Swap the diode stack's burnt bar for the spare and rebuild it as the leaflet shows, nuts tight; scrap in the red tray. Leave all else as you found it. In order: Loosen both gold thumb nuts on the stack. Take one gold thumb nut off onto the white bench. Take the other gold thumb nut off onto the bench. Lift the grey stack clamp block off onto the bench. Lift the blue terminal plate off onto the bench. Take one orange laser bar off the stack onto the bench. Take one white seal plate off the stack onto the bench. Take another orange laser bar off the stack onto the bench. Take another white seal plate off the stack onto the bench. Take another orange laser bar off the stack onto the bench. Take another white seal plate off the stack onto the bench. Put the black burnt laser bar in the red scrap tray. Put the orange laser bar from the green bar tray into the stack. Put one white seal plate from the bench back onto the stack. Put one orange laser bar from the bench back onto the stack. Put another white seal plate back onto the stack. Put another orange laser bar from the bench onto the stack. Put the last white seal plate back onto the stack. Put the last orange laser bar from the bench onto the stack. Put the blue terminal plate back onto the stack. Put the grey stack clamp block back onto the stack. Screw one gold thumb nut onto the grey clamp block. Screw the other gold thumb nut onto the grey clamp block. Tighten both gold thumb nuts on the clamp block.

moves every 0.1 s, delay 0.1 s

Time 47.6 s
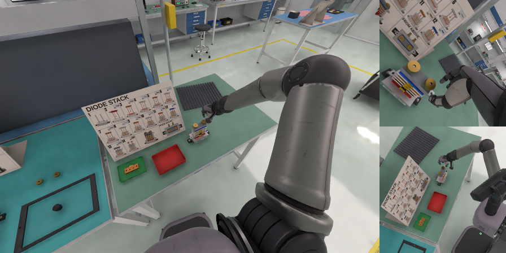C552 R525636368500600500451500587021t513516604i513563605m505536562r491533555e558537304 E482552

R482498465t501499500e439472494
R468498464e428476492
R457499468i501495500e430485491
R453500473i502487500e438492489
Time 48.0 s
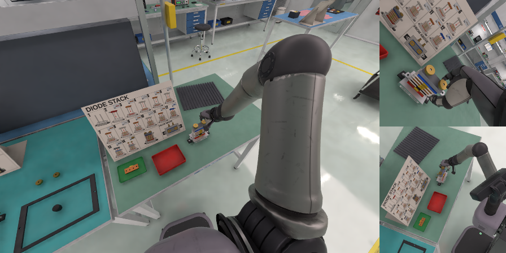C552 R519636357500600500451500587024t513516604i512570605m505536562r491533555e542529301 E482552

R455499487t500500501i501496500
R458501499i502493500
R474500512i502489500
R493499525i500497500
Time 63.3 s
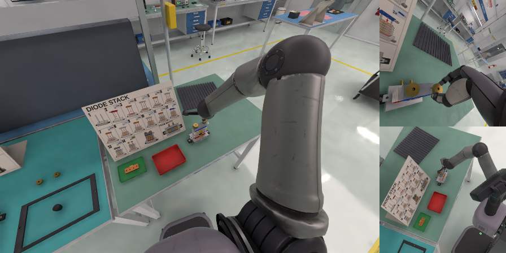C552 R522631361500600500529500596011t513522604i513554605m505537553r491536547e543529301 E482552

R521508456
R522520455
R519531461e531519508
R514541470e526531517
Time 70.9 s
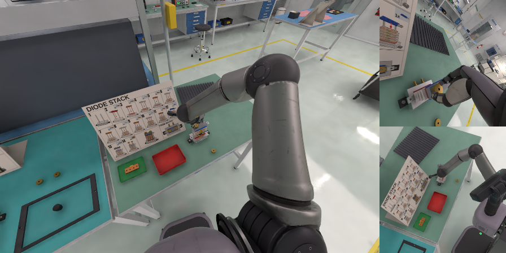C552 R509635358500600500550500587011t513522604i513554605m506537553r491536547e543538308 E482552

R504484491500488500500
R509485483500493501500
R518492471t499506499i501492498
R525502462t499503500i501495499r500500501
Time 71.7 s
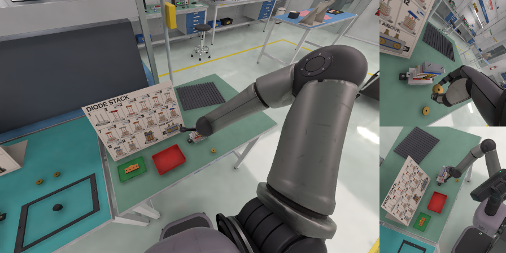C552 R519634342499600500527500596012t512521605i513554605m506538554r491535548e558533301 E482552

R510552481e501540524
R507553485e497544524
R505547488e494540520
R504538491e496533514
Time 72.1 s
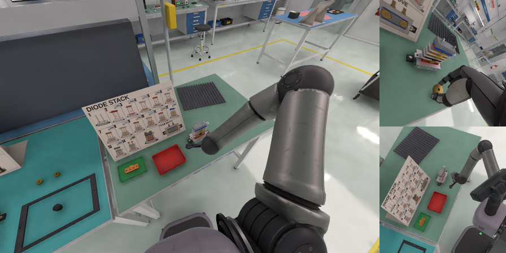C552 R524652334500600500527500596012t512522604i513555606m506538555r491535550e559545308 E482552

R502528494t501506498i501494498m500499501e496525510
R501520496t500505499i500495499e496518507
R500511498e497510504
Re500506501
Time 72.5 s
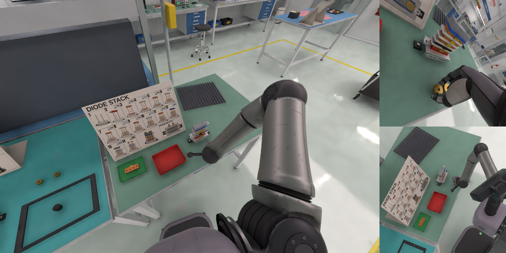C552 R525663332500600500527500596011t513522604i513554605m506537556r491535550e557555312 E482552

hold
hold
hold
hold
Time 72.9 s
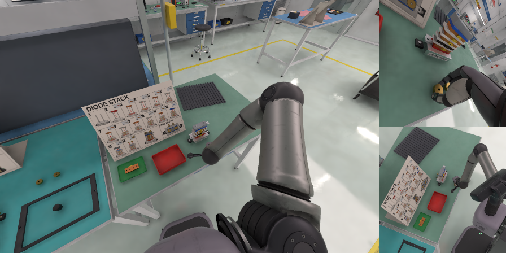C552 R525664332500600500527500596011t512522604i512555606m506537556r491535550e557556313 E482552

hold
R499500500
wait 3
Rt500503499i500498499
Rt501500500i500500501
Rt500498500i500502500
Rt500497500i500503500
Rt500496500i500504499
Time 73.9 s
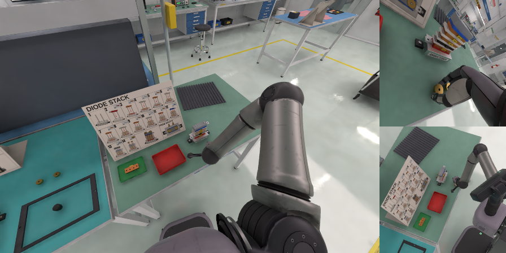C552 R525664332500600500527500596013t512521604i512556606m506537556r491535550e557556313 E482552

Rt500492500i500509500m500500502r500500501
Rt500485500i500516500m500499503r500499503
Rt500479500i500521500m500500505r500499504
Rt500477499i500524498r500499504
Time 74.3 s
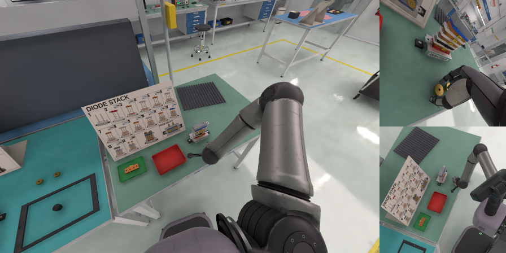C552 R525665332500600500527500596026t512513604i512565606m506536557r491535551e557556313 E482552

Rm500501503r500500503
hold
hold
hold
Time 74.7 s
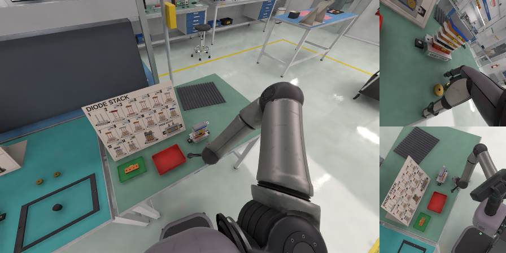C552 R525665332500600500527500596061t512490603i512589604m506537562r491534555e557556313 E482552

Rm500500501
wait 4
R499495500
R499487500
R499478501501505503500
R498471503503512507500
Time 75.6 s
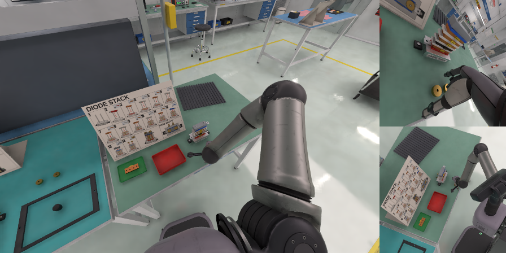C552 R525662332499600500527500596061t512490603i512589604m506537563r491534555e557555312 E482552

R496467506505520511500
R495466508507524513500
R495466508508527514500
R495466508510528514500
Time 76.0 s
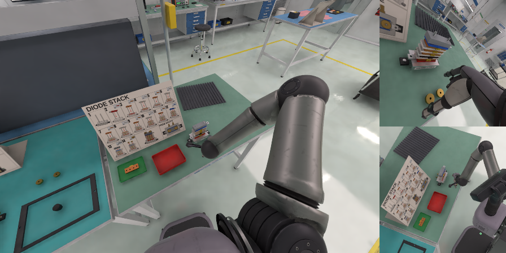C552 R524651335487599508549499587061t512490603i512589604m506537563r491534555e563549309 E482552

R494466508511528513500
R493466510512527512500
R492469514512525510500
R490472520511522509500e495499502
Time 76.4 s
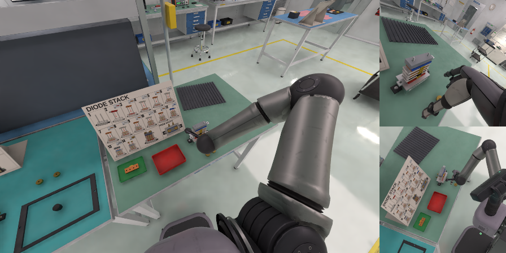C552 R522640338478594525573499568061t512490603i512589604m506537563r491534555e566547306 E482552

R489478527509517506500
R489485533506511504500
R488492536
R488497537
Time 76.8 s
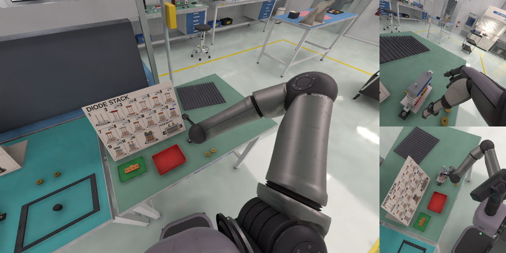C552 R518632349477588541587500549061t512490603i512589604m506537563r491534555e563546307 E482552

R490504531
R493513522
R496519512
R498521504
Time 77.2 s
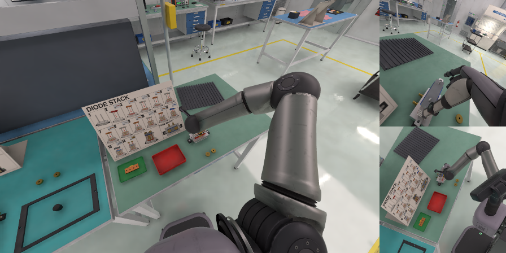C552 R515634360477588541587500549061t512490603i512589604m506537563r491534555e558548310 E482552

R499516500
R499509499
hold
hold
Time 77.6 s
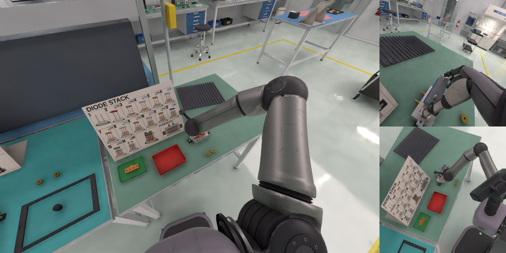C552 R515640361477588541587500549061t512490603i512589604m506537563r491534555e556552312 E482552

hold
Rt500504501i500496501
hold
Rt500506501
Rt500507501i500493501
hold
Rt501500500i500497500
Rt500509502i500492502m500500499
Rt501518502i501483502m500500497r500500498
Rt500525501i501477502
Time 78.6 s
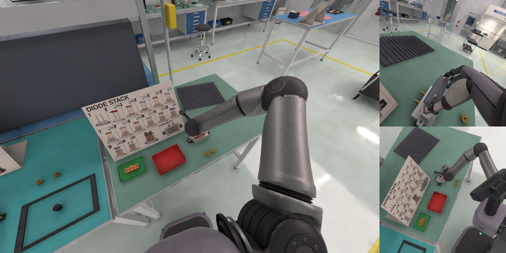C552 R515640361477588541587500549051t513496605i512582605m506537562r491534555e556552312 E482552

Ri501477501m500500497r500500498
Rm500500497r500500498
Rr500500498
Rm500500497r500500498
hold
Rm500500497r500500498
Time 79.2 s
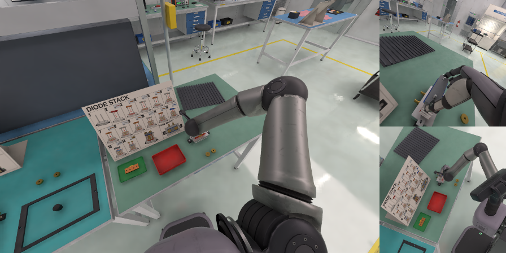C552 R515640361477588541587500549048t512498605i512581606m506537557r491534551e556552312 E482552

R499497499
R499494499
R500492499t501522501m500501498r500501498
R500492499
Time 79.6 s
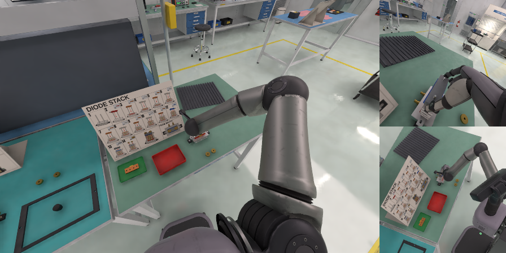C552 R515639361477588541587500549048t512498605i512581606m506537554r491534549e556552312 E482552

R499492499
R499492499
R499491498r500501499
R499492498
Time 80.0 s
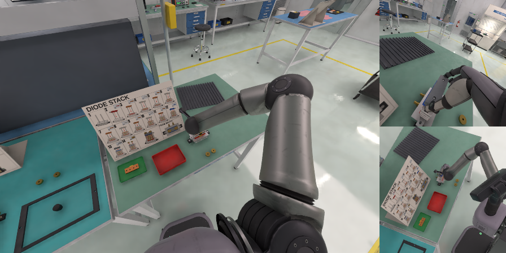C552 R515637361477588541587500549049t512498605i512581606m506538553r491535548e557550311 E482552

R499492499
R499492499
R500492499
R500492499
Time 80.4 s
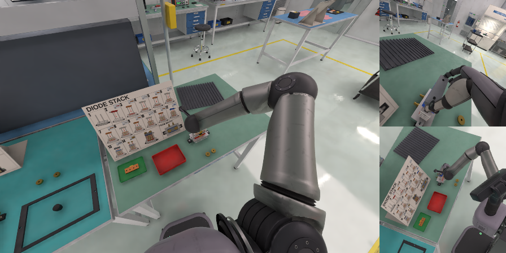C552 R515634360477588541587500549049t512498605i512581606m506538553r491536547e557549310 E482552

R500494499
hold
hold
hold
R504493490
